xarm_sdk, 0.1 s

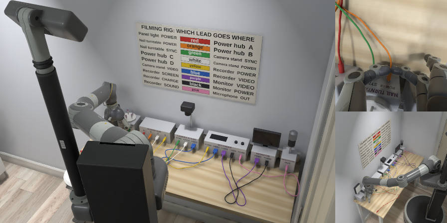R 677 282 41, -4 -9 -100, 14 99 -9, 0, tips 0 -13 158, 30 94 176, 0 8 160, -30 95 177. Base. Camera -809 -318 1312, 79 16 -59, 16 -99 -6
arm.set_servo_cartesian([677.2, 281.7, 40.6, -174.6, -1.6, 171.7])
arm.set_gripper_position(0)
arm.move_thumb(0.0, -13.1, 158.4)
arm.move_index(30.3, 94.4, 176.3)
arm.move_middle(0.0, 8.1, 160.3)
arm.move_ring(-30.3, 94.7, 176.7)
base.move(0.0, 0.0, 0.0)

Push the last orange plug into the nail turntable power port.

arm.set_servo_cartesian([686.3, 281.6, 44.5, -174.8, -1.3, 171.7])
arm.set_gripper_position(1)
arm.move_thumb(0.0, -4.6, 153.0)
arm.move_index(30.3, 94.4, 176.5)
arm.move_middle(0.0, -5.4, 151.8)
arm.move_ring(-30.3, 94.5, 176.8)
base.move(-0.1, 0.0, 0.0)
